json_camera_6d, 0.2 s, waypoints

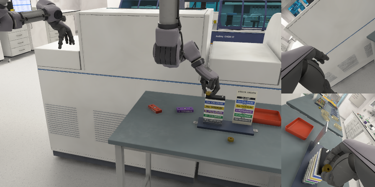R 327 -9 1199, 0 93 38, 85 21 -49, 17, tips 16 32 124, 22 63 125, 5 65 125, -11 40 62, -27 37 56. L -404 -266 1352, 1 92 38, -28 37 -89, 96, tips 15 12 123, 26 -105 124, 5 -106 125, -16 -106 122, -40 -102 103. Base. Camera 628, -1 -92 -38
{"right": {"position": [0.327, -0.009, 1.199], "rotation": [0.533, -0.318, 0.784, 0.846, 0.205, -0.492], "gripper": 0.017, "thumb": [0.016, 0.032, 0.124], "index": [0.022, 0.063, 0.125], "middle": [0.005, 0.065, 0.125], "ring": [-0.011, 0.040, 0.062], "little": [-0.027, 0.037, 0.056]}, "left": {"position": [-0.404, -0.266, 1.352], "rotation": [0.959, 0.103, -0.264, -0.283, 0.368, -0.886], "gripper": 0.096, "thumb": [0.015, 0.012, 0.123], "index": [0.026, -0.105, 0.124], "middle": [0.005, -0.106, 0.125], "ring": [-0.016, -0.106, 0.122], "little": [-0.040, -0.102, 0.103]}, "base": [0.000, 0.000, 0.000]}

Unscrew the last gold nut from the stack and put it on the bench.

{"right": {"position": [0.327, -0.008, 1.198], "rotation": [0.027, -0.383, 0.923, 1.000, 0.009, -0.025], "gripper": 0.002, "thumb": [0.018, 0.063, 0.110], "index": [0.021, 0.047, 0.119], "middle": [0.005, 0.048, 0.118], "ring": [-0.011, 0.040, 0.059], "little": [-0.027, 0.037, 0.054]}, "left": {"position": [-0.404, -0.265, 1.352], "rotation": [0.959, 0.102, -0.264, -0.283, 0.368, -0.886], "gripper": 0.096, "thumb": [0.015, 0.012, 0.123], "index": [0.026, -0.105, 0.124], "middle": [0.005, -0.106, 0.125], "ring": [-0.016, -0.106, 0.122], "little": [-0.040, -0.102, 0.103]}, "base": [0.000, 0.000, 0.000]}
